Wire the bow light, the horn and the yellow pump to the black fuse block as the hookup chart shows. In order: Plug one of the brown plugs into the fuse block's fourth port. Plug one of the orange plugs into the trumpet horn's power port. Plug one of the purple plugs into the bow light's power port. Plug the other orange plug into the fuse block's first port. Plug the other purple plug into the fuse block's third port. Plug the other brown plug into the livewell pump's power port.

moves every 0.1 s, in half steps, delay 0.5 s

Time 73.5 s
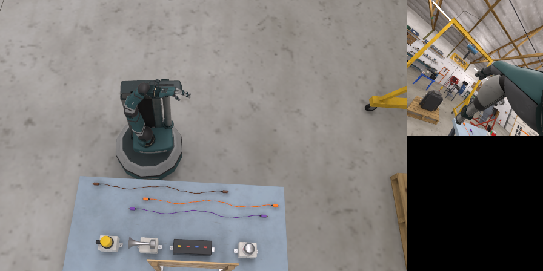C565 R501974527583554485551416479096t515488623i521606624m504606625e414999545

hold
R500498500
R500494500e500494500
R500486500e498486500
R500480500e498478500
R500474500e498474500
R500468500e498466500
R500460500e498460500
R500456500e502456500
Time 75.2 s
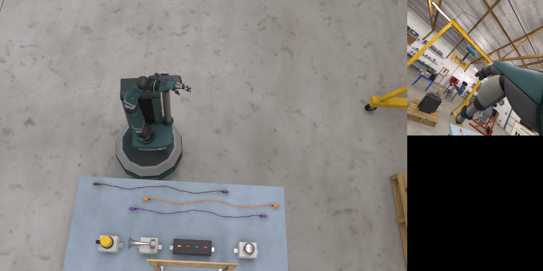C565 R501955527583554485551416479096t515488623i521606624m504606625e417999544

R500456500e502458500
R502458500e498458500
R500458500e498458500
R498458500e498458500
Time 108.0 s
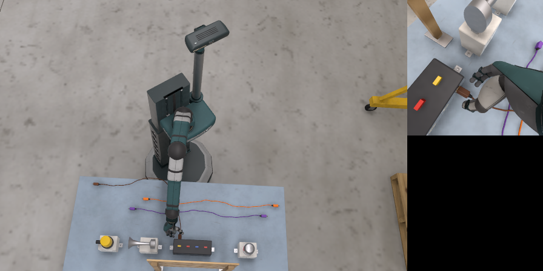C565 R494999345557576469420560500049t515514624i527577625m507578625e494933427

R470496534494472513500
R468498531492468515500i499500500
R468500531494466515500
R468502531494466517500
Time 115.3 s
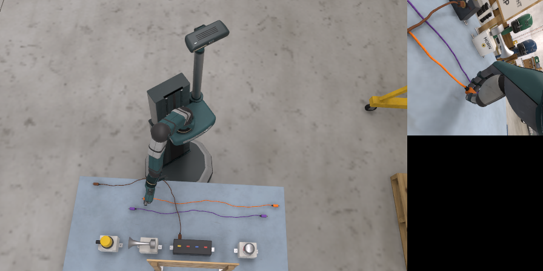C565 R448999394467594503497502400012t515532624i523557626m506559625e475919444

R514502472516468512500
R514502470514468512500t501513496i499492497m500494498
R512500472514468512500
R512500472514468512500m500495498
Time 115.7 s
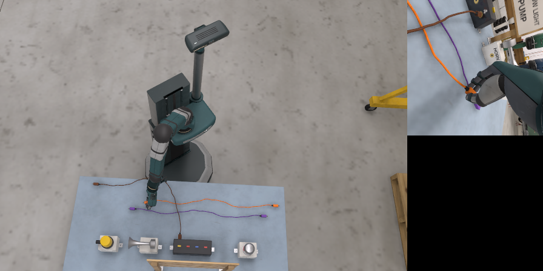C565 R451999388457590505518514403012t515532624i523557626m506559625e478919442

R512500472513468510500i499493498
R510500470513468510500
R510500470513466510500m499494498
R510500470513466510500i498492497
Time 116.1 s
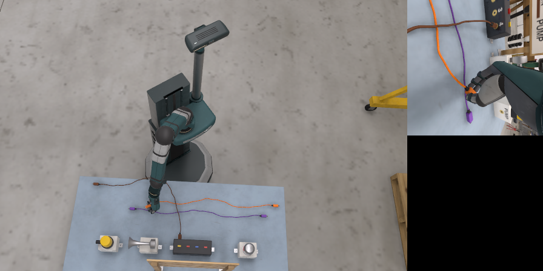C565 R453999382448585504539528412011t515532624i524557625m506559625e480921440

R508500471513466510500
R508498471513466510500m500494497
R508498471513466508500t501515495i498492497m500493497
R508498469513468508500t502517494i498491496
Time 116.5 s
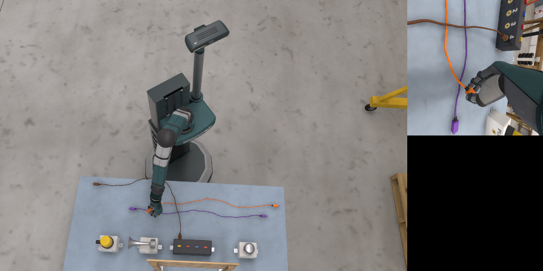C565 R455999376440580499555540427011t515532624i524557626m507559625e482923437

R506498467511466509500t501516495i498492497
R506498467511466509500t501513496i498493497m500495497
R506498467511470507500t501515495i498492497m500494497
R503500463509474505500t501513496
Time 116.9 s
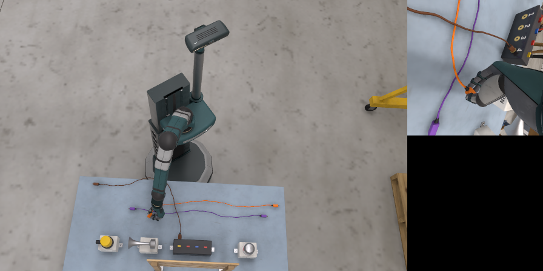C565 R456999369435576491568552448011t515532624i524557626m506559625e484926434

R501504464507478505500
R499504466504486503500t501515495
R500506472502492502500t501513496
R501504480t501512496i499493497m499495498
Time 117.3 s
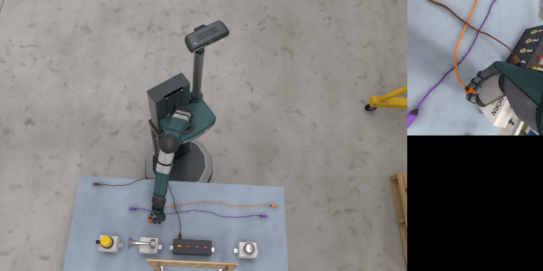C565 R457999362434573481574560471011t515532624i524557625m507559625e485930431

R500504488500498500500
R499502492i499493498
hold
hold
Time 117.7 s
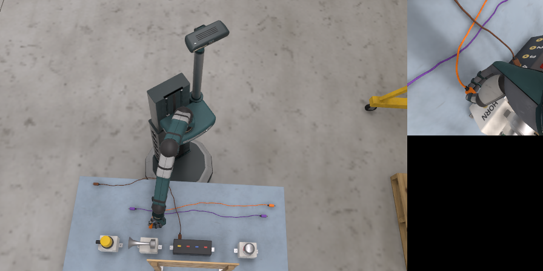C565 R458999354434572476575564484011t515532624i524557625m507559625e485935427

hold
R501498492500498500500
R502498482
R501500478500498500500
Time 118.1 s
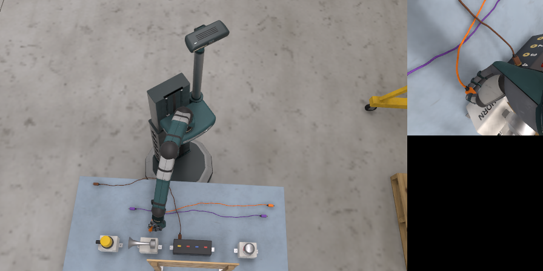C565 R458999351435572475576564485011t515532624i524557625m506559625e485936426

R499500478
R500498482
R500500486
R498500488
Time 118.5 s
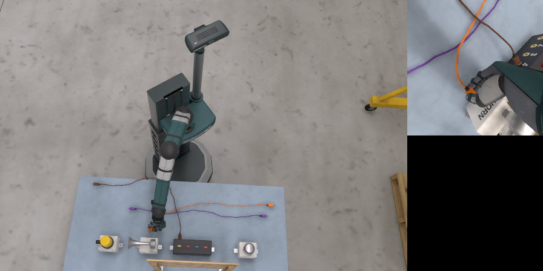C565 R458999350435571475575564486011t515532624i524557626m506559625e485937426

R499500490
R499498492
R501500492
hold
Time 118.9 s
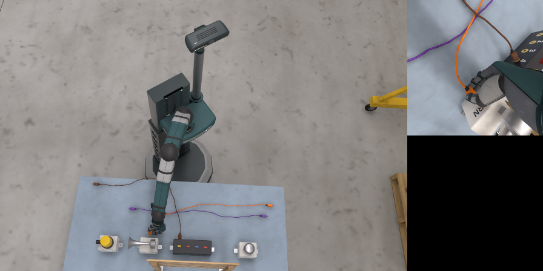C565 R458999346435571474576564486011t515532624i524557626m506559625e485940424

Rt501514496i498492497m500493497
R498498498t501516495i498491496
Rt501518495i497490496m499492497
hold
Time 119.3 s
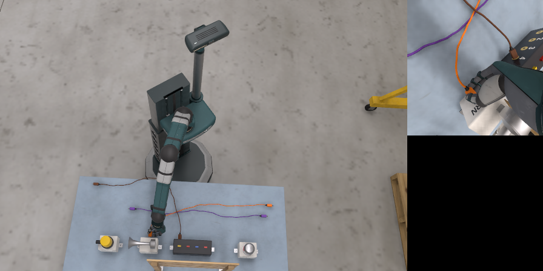C565 R458999344435572474576564486011t515532624i524557626m506560625e485941424

Rt502521493i497488496m499490496
Rt504532485i497482492m499484492
Rt504535483i497480491m499483491
Rt504536482i496479490m499482490
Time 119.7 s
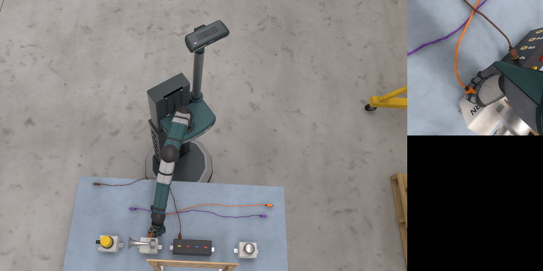C565 R458999344435572474576564486011t515532624i524557625m507559625e485941424

hold
R500502500t504533484i492483492m497484492
R500502498t503527489i495485494m495487495
R499500494t504529487i496483492m497486493
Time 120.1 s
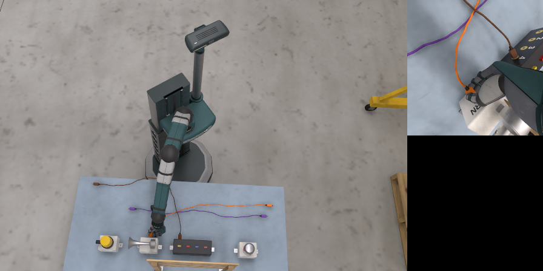C565 R458999344435572474576564487010t515533624i524557626m506559625e485941424

R498498488t505533485i496480491m499483491
R496498484t505536482i495479490m498482490
R496498482
R495498480m503481490
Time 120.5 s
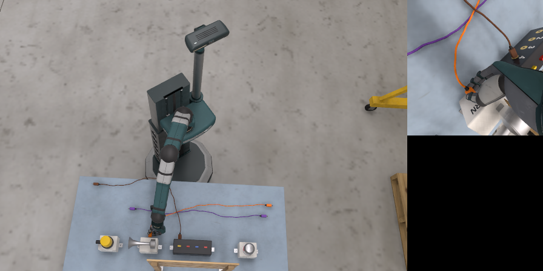C565 R457999344435571474576564486010t515533624i524557625m507559625e485941424

R493492477i496480491m505484492
R492492473
R498504500500500500500
hold
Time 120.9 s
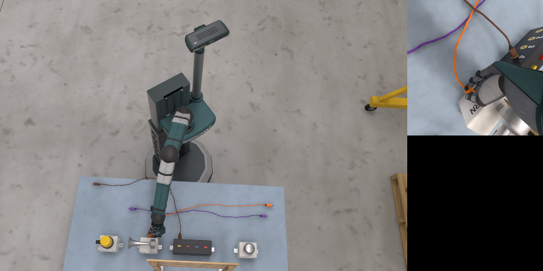C565 R458999343435572475576564487010t516533624i525557626m500558624e485943423

hold
hold
hold
hold
